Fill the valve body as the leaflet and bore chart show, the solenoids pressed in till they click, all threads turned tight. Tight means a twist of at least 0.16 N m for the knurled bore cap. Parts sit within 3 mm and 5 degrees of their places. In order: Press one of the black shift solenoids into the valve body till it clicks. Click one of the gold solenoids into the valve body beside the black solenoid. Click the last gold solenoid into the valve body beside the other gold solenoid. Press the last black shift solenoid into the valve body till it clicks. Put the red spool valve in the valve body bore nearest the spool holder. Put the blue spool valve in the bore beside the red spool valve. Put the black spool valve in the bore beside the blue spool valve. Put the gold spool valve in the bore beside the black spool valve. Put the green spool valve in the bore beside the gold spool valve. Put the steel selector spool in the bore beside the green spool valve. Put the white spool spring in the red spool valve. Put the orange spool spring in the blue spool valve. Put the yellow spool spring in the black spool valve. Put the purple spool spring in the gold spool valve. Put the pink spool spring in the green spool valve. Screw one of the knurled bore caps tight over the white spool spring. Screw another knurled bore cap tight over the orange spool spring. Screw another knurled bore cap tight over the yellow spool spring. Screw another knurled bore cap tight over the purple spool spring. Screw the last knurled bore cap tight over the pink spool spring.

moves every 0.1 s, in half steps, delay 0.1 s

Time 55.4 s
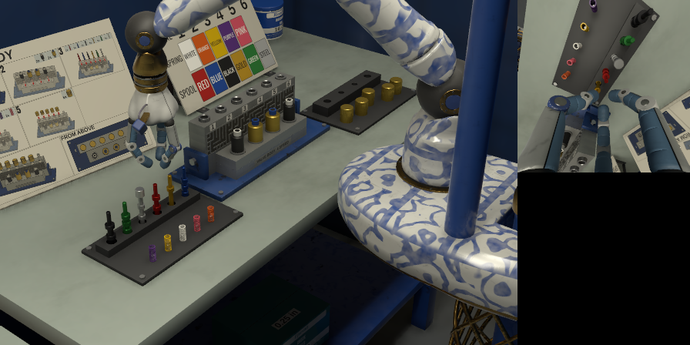C531 R451703592501600500421500562018t500483646i515509647m486508647e524605594

R498514498
hold
R500500502
hold
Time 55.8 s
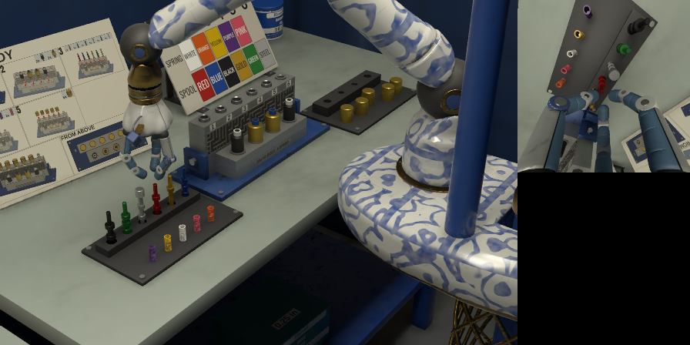C531 R450705591500600500421500562018t500483646i515509647m486508647e523606593

hold
hold
R504512500
R508524500
R506530500
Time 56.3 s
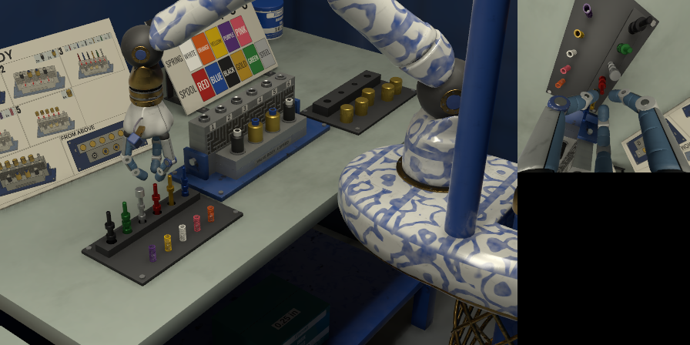C531 R451708591500600500421500562018t500483646i515509647m486508647e523606593

R504530500498500498500
R500522500
R500514500t500503500i498498500m503499500
Rt500505500i496497500m504498500
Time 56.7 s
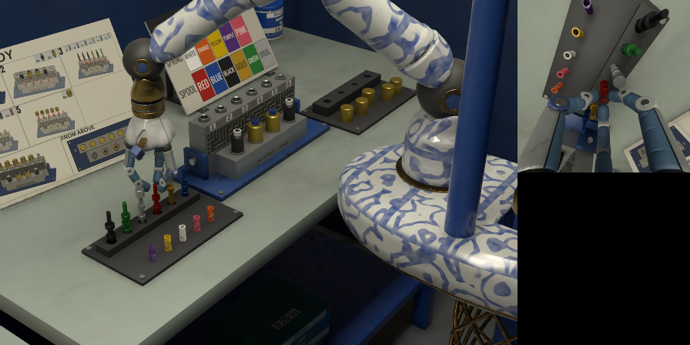C531 R451713591501600499421501562017t500484646i514508647m486508647e521608594

R500502500i495497500m505498500
Rt500505500i495498500m505497500
Rt500505500i495498500m505497500
Rt500505500i495497500m505497500
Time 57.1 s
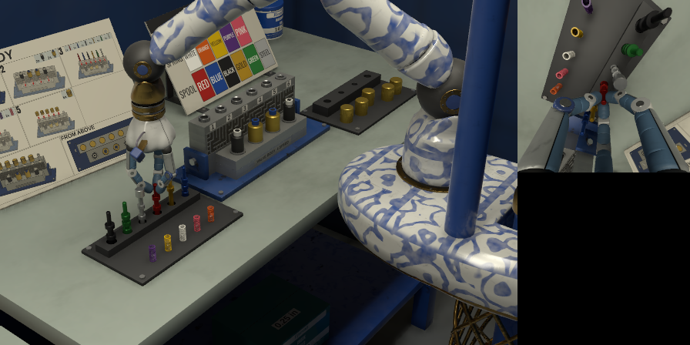C531 R451713591501600499421501562006t500489647i510506647m491506647e521608594

Rt500502499i497498498m503498498
Rt500504497i493496495m507496495
Rt500506496i492495494m508495494
R500498500
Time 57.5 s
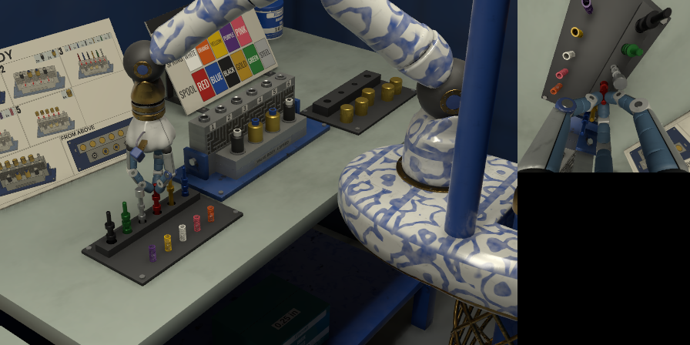C531 R451713591501600499421501562004t500490646i509505647m492505647e521608594

R502482500
R502462500t500505497i493496496
R502446502
R502436506
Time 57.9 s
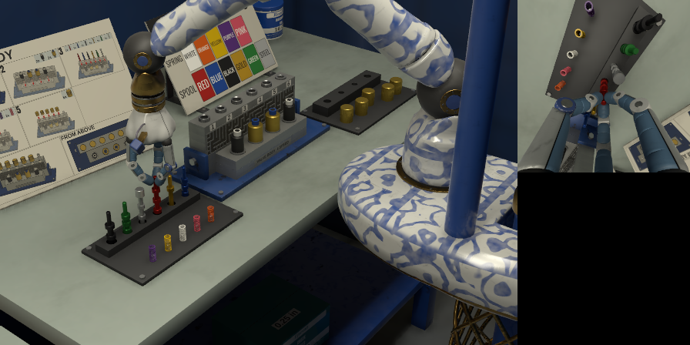C531 R451706591501600499421501562004t500490646i509505646m492505646e524605594

R508432516
R514432528
R520436544
R526442558
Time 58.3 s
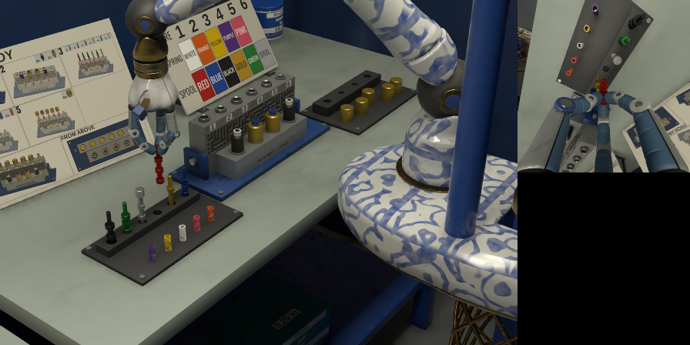C531 R454691597500600499421501562004t500490646i509505646m492505646e530599596

R532450568
R536458576
R538462584
R540466590
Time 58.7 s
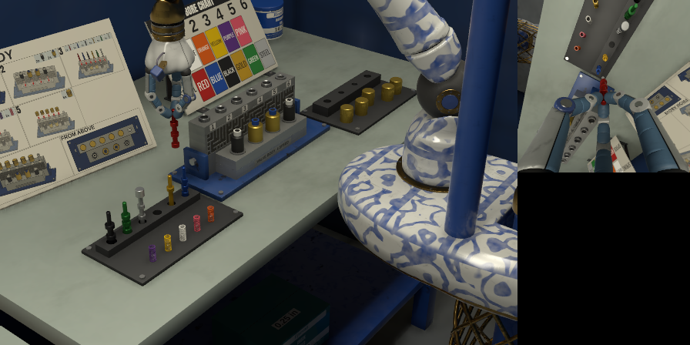C531 R461681614500600499421501562004t500490646i509505646m492505646e539593602

R542470592
R540474586
R534484572
R526494556
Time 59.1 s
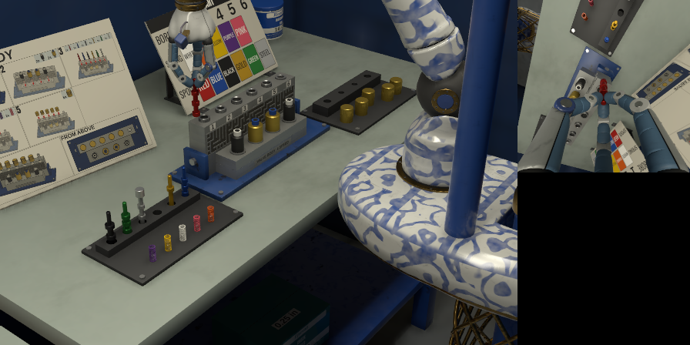C531 R470676632500600499421501562004t500490646i509505646m492505646e544591607

R512506530
R504514510
hold
hold
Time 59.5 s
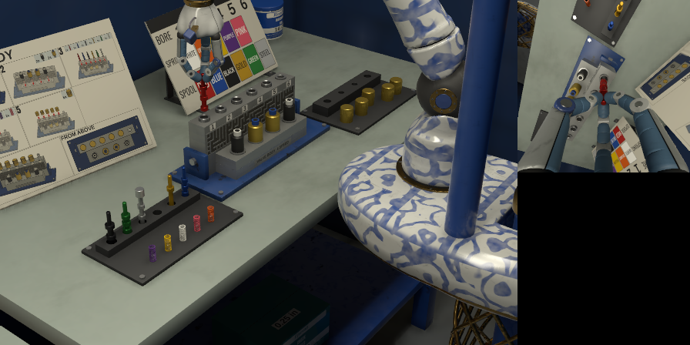C531 R472678636501600499421501562004t500490646i509505646m492505646e545591609

R500500500
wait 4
R500502500
R500506502
R498508502
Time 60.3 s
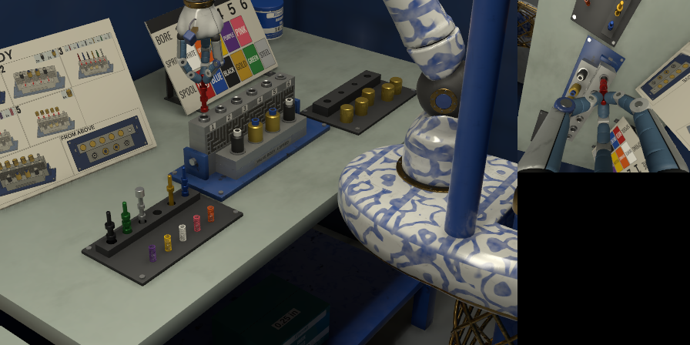C531 R471678636501600499421501562004t500490646i509505646m492505646e544591609

R498508500
R500508500
R500510500
R500510500
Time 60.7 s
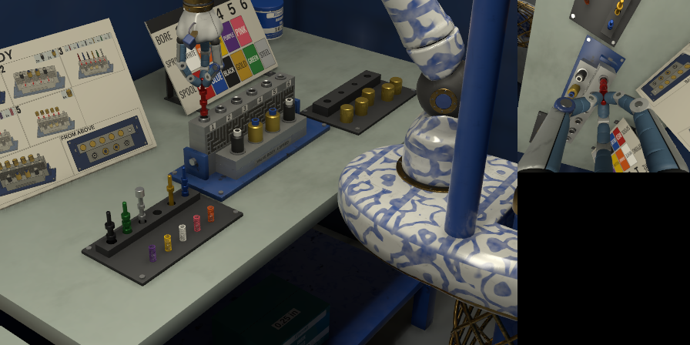C531 R471681637501600499421501562004t500490646i509505646m492505646e543592609

R500508500
R500508500
R500508500
R500506500
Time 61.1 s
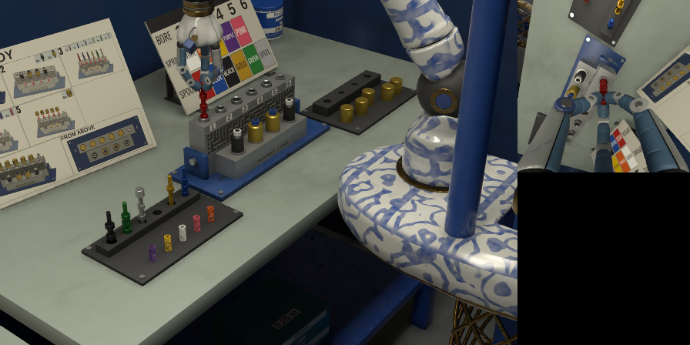C531 R471683637501600499421501562004t500490646i509505646m492505646e543592609

hold
hold
hold
R500514500
R500530500
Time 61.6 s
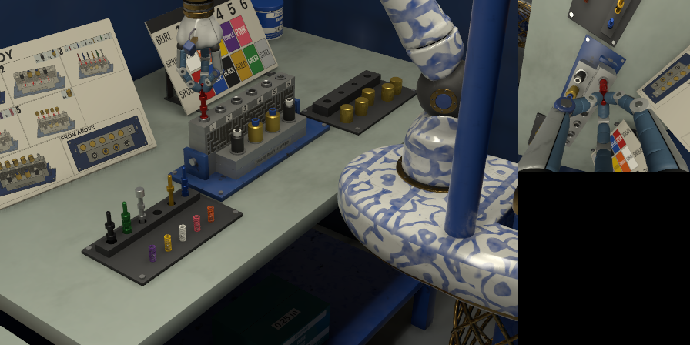C531 R471684637501600499421501562004t500490646i509505646m492505646e542592609

R500538500
R500540500
R500540500
R500536502
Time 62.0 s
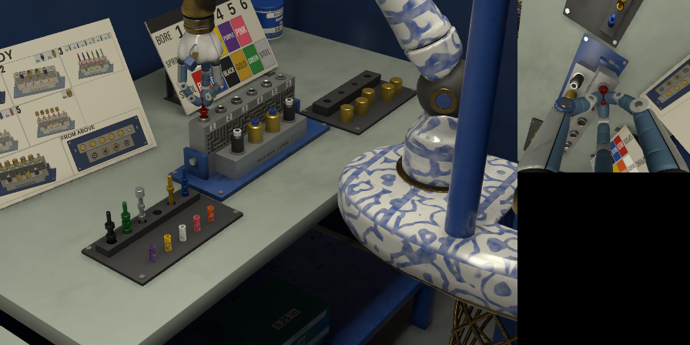C531 R471692636501600499421501562004t500490646i509505646m492504646e540594610

R500526502i493495496m506497496
R500516500t500505498i495497497m505498497
Rt500502499i498499499m502499499
Rt500499500i500501500m499500500
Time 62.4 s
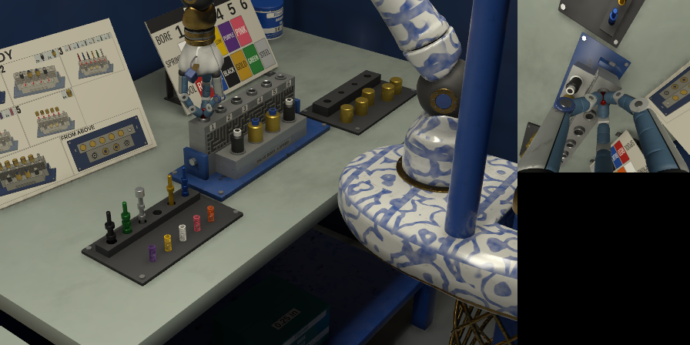C531 R471697636501600499421501562004t500489646i509504646m492504646e538595611

Ri501501500m499501500
Rt500498500i502501500m498501500
Rt500498500i502501500m498501500
Rt500497500i503502500m498501500
Rt500498500m497502500
hold
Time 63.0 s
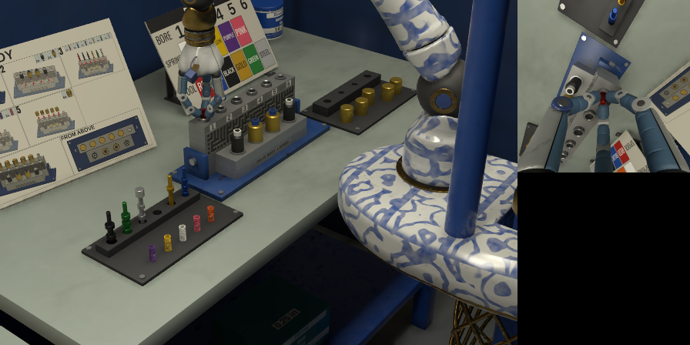C531 R471697637501600499421501562010t500486646i511506646m489506646e538595611

Ri501501500
hold
hold
R500484500
R500470498t500498500i502501500m498501500
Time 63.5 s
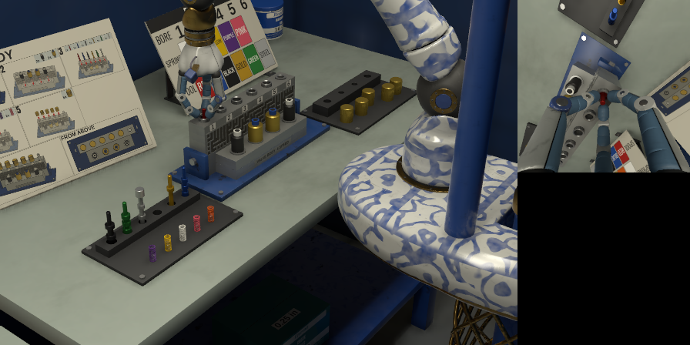C531 R471696637501600499421501562014t500485646i513507646m487507646e539595611

R498462490
R496466478
R490486458
R484508440
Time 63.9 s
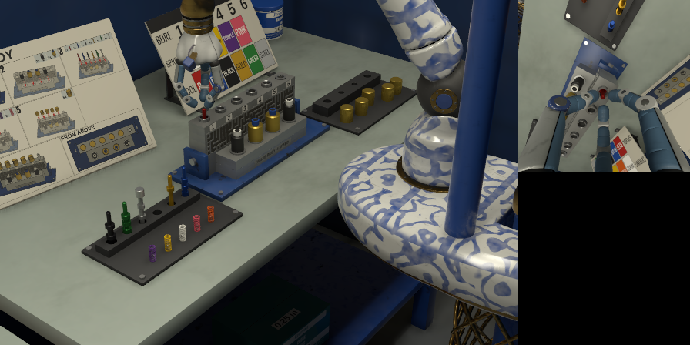C531 R471690633500600499421501562018t500483646i515508646m485508646e541593609

R480528428
R478540424
R480546426
R482544430
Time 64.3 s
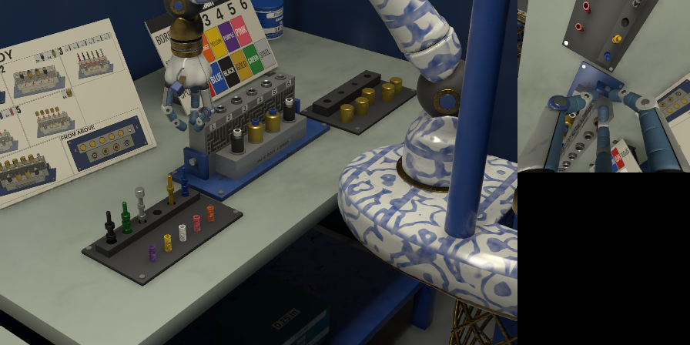C531 R466696617501600500421501562018t500483646i515508646m485508646e537595604

R486540446e476514476
R490534466e480512482
R496526484
R500518494
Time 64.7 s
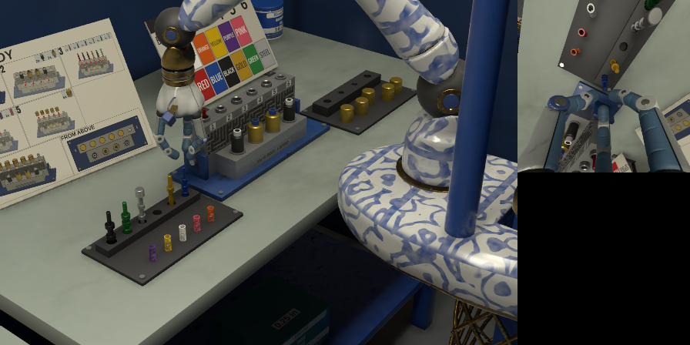C531 R463706607501600500422501562018t500483646i515508646m485508646e531598599

R502508500500498500500
R500502500
hold
hold
hold
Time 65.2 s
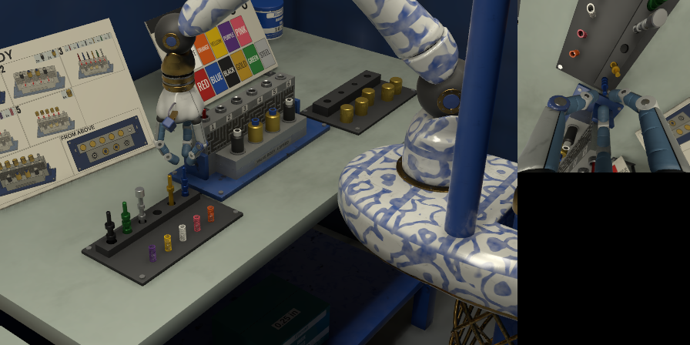C531 R463707606501600500421501561018t500483646i515508646m485508646e531599599

R500510502
R500520500
R500524500
R500524500
R500518500498500502500
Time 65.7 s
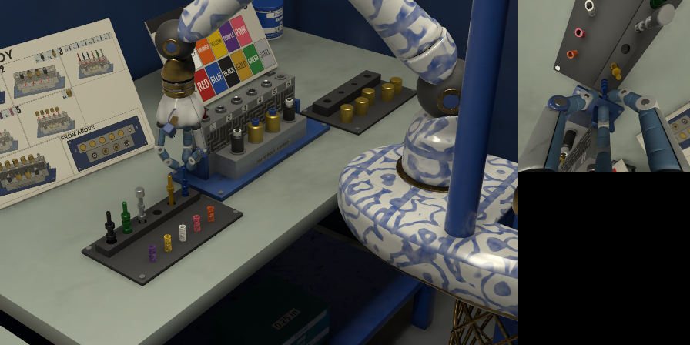C531 R463710606501600500421501561018t500483646i515508646m485508646e529600600

R500512500t500503500i498499500m502499500
R500506500t500505500i496498500m504498500
Ri496498500
R500500500t500505500i496498500m504498500
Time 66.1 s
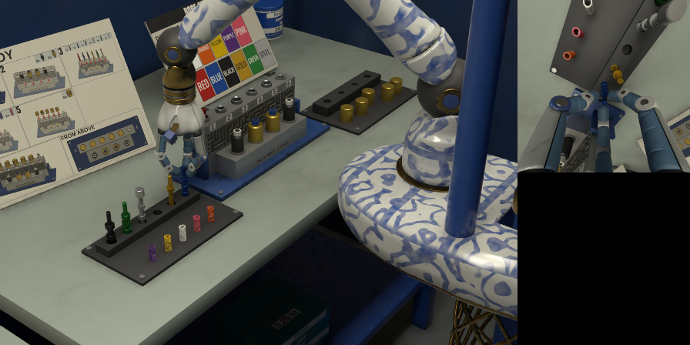C531 R463714606500600499421501561013t500486647i513507647m487507646e528601600

Rt500505500i496498500m504498500
Rt500505500i496498500m504498500
Rt500503500i495497500m504498500
Rt500502498i496498497m504498497
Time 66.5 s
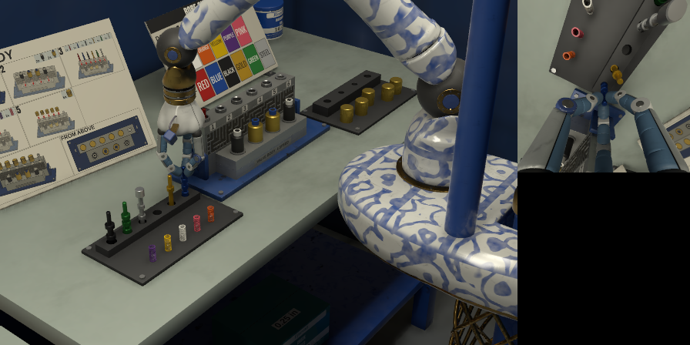C531 R463714606500600499421501561006t500491647i510506647m490506647e528601600

Rt500505496i492495494m508495494
R500498500m508496495
R500482500i493496496m507496496
R500462502
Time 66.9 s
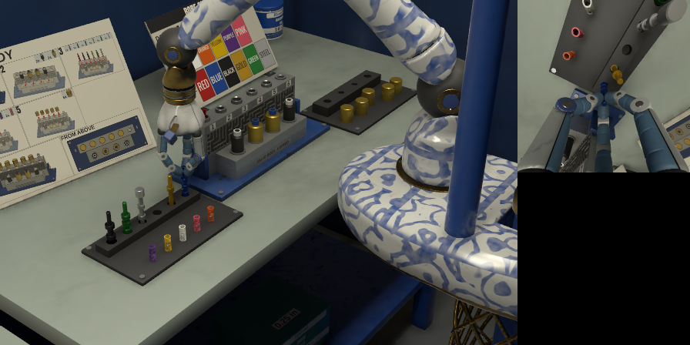C531 R463713606500600499421501561004t500491646i509505646m491505646e528601600

R504444506
R506434512
R510430522
R516430534500500498500
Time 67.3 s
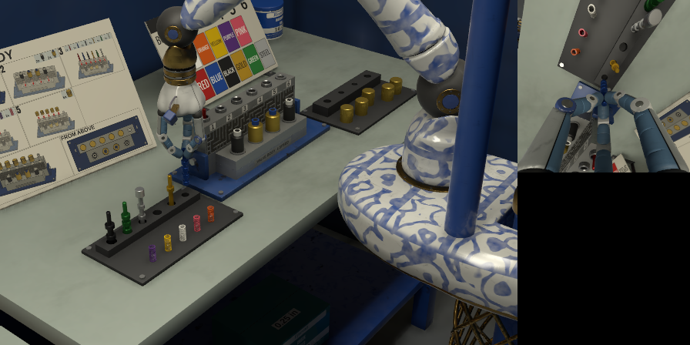C531 R464700608500600499421501561004t500491646i509505646m491505646e535595600

R520430546
R522432554
R526434564
R532436570
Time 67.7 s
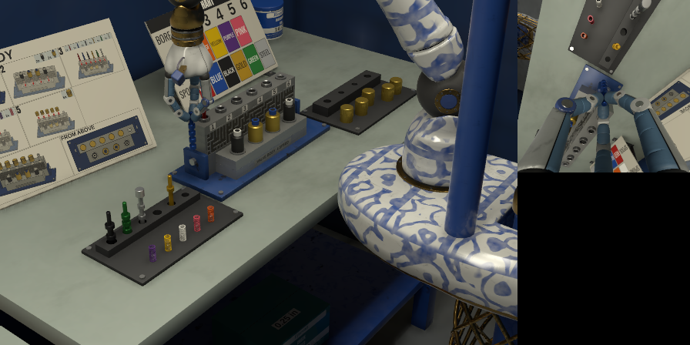C531 R468685619500600499421501561004t500491646i509505646m491505646e543590603

R534440578
R534444582
R532462578
R530482572
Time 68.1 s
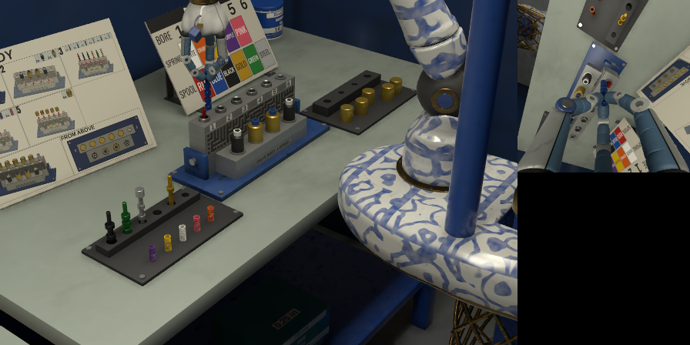C531 R476672636500600499421501561004t500491646i509505646m491505646e549588608

R522512552502500498500
R512534530
R504534512
R502522504
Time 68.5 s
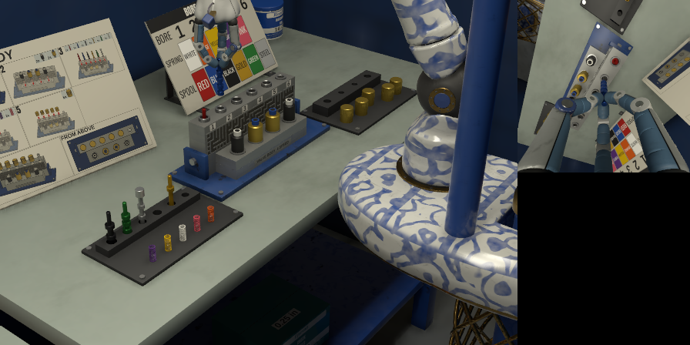C531 R480675646501600499421501561004t500491646i509505646m491505646e549589610

R502510500
hold
hold
hold
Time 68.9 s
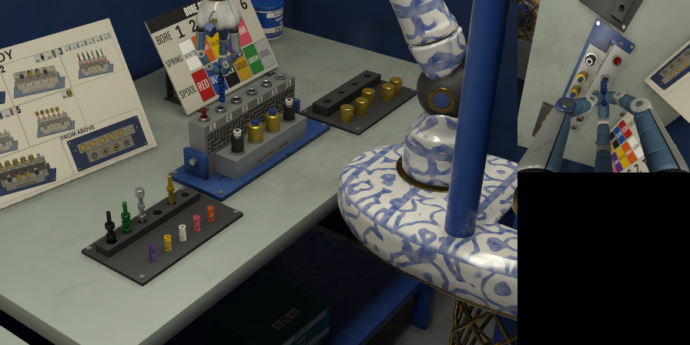C531 R480678646501600499421501561004t500491646i509505646m491505646e548589610

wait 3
R498502500
R498506500502502502500
R498508500
R498508500
R498508500
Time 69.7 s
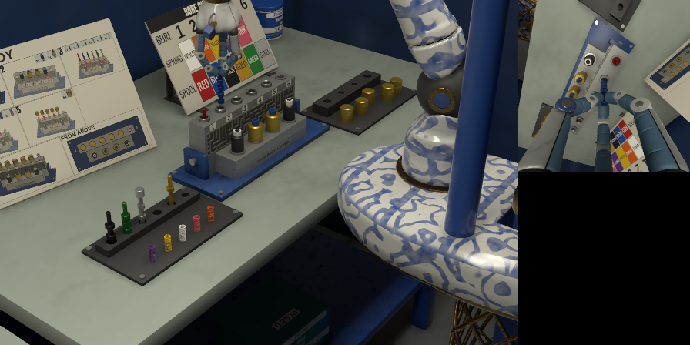C531 R480679646500600500421500562004t500491646i509505646m491505646e548589610

R500508500
R500510500
R500510500
R500508500
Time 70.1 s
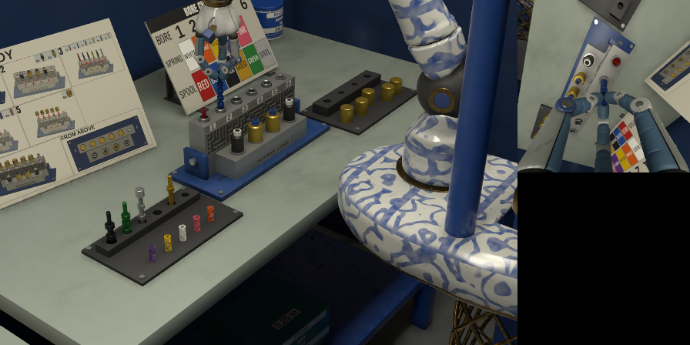C531 R479681646500600500421500562004t500491646i509505646m491505646e547590611

R500508500
R500506500
hold
hold
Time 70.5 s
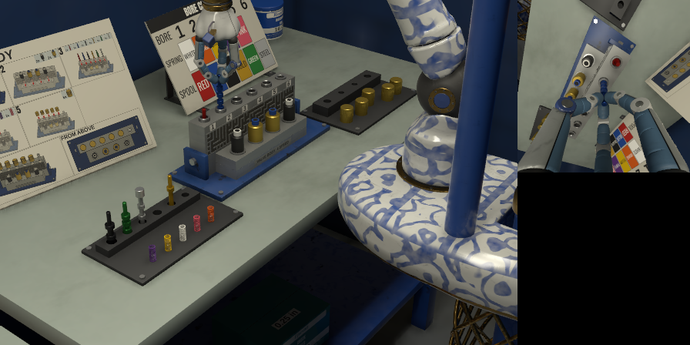C531 R479683646500600500421500562004t500491646i509505646m491505646e547590611

R500514500
R500530500
R500538500
R500542500
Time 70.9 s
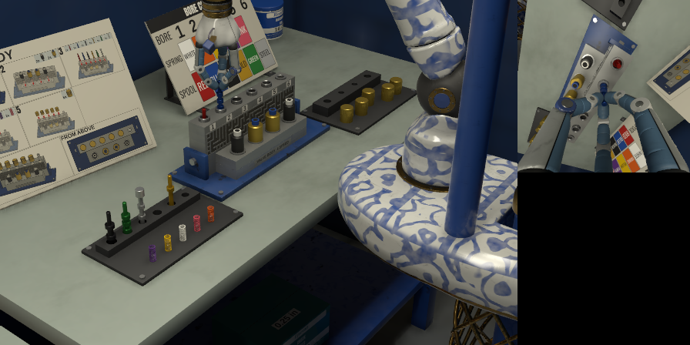C531 R479687646500600500421500562004t500491646i509505646m491505646e546591611

R500540500
R500534502
R500526500
R500516500t500504498i495498497m505497497
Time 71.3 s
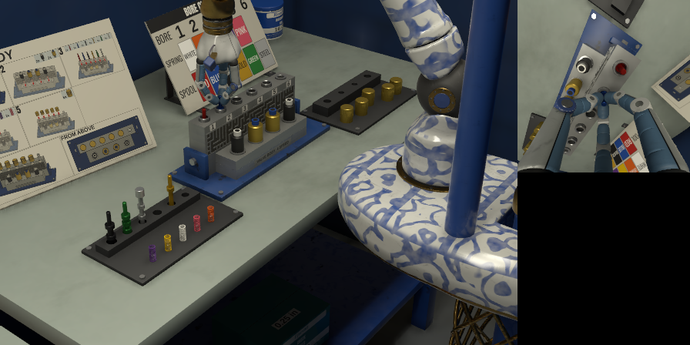C531 R479696646500600500421500562004t500491646i509505646m491505646e542593613

Rt500501499i498499499m502499499
Rt500499500i501500500m499500500
Rt500499500i501501500m499501500
Rt500498500i502501500m498501500
R500500500t500498500i502501500m498501500
Rt500498500i502501500m498501500
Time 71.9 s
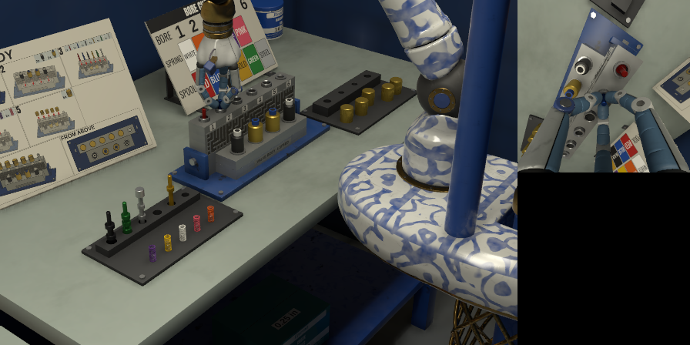C531 R479697646500600500421500562008t500488646i511506646m489505646e542593613

Rt500498500i502501500m499501500
Rt500498500i501501500m499501500
Rt500498500i501501500m499501500
hold
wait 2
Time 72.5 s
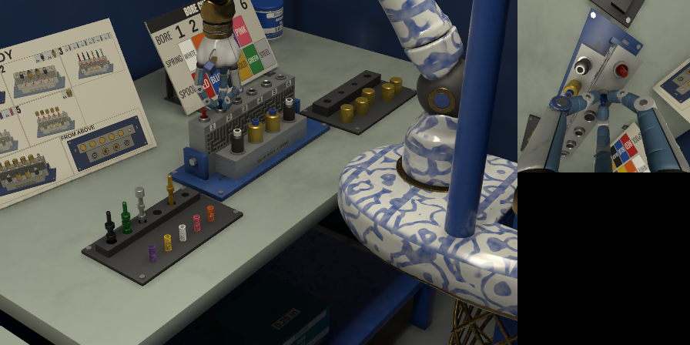C531 R479697646500600500421500562014t500485646i513507646m487507646e542593613

R500480500t500498500i502501500m499502500
R498462496
R490454482
R480460464
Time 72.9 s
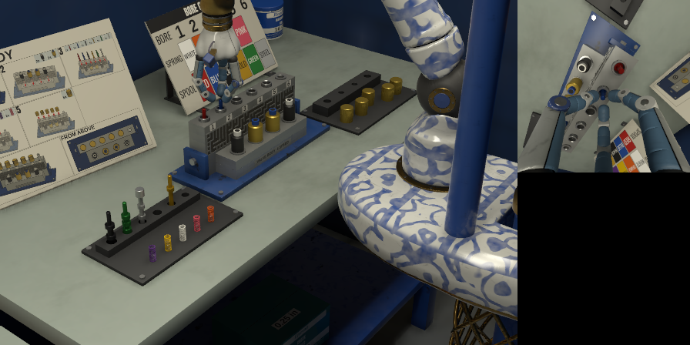C531 R479692646500600500421500562017t500483646i514508646m486508646e544592612

R466478442
R454496424
R448510414500498500500
R448518410
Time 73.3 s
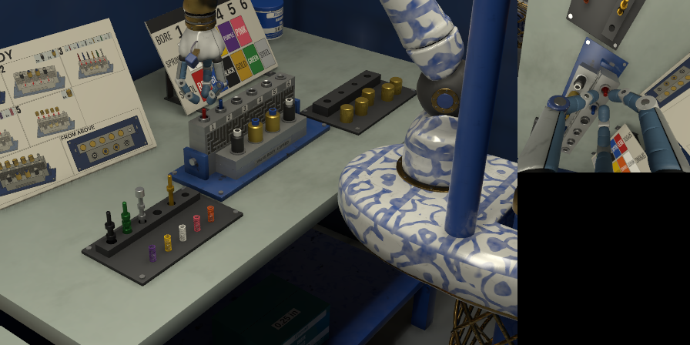C531 R469689629500600500421500561018t500483646i515508646m486509646e541593606

R446520410
R446520410498500500500
R446520410
R448520410
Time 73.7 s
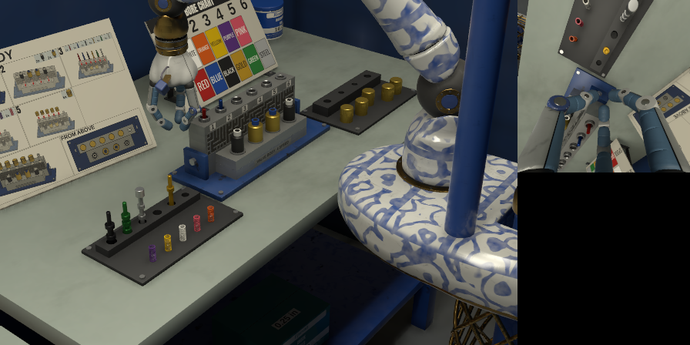C531 R457693609501600500421501561018t500483646i515508646m486509646e532598600

R448520410
R446518410
R448518410
R448520410
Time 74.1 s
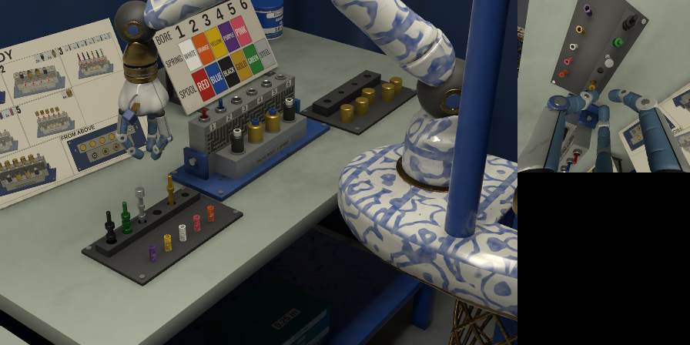C531 R446698589501600500421501561018t500483646i515508646m486509646e522607592

R448520410
R450520414498498502500
R458522428
R468526448
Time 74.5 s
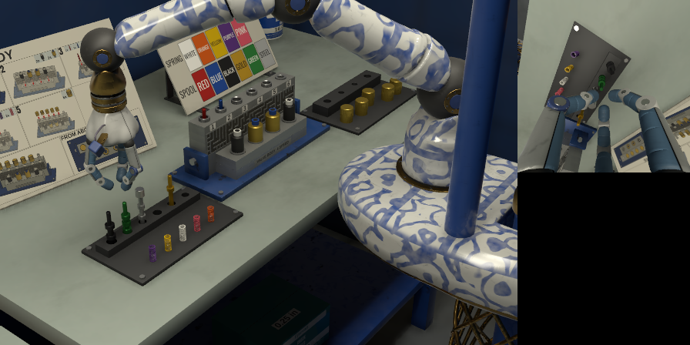C531 R435702570501600499421501561018t500483646i515508646m486509646e513620584

R482524474
R494518492
R500508500
hold
